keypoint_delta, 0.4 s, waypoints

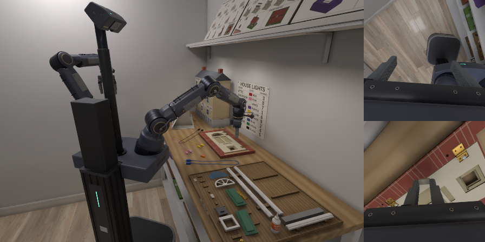R 355 529 1228, -1 100 -1, -33 -1 -94, 21. L -533 241 1399, 0 100 0, 94 0 -34, 110. Base. Camera 1471, -1 32 95, 100 3 0

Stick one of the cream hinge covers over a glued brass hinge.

R461501602486499482515500519 L500500500 B500500500
